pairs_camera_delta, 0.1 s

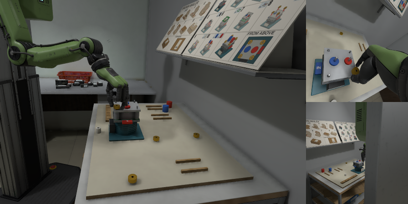R -133 10 697, -7 95 30, 91 18 -36, 17, tips 15 24 124, 15 69 126, 6 43 74, -10 40 66. Base. Camera 1193, 7 -95 -30

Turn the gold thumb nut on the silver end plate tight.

position x=-1 y=+0 z=-1 rotation rx=+0.0 ry=+0.1 rz=-0.1 grip=-1 thumb thumb_x=+0 thumb_y=+1 thumb_z=+0 index index_x=+0 index_y=-1 index_z=+0 middle middle_x=+0 middle_y=+0 middle_z=+0 ring ring_x=+0 ring_y=+0 ring_z=+0
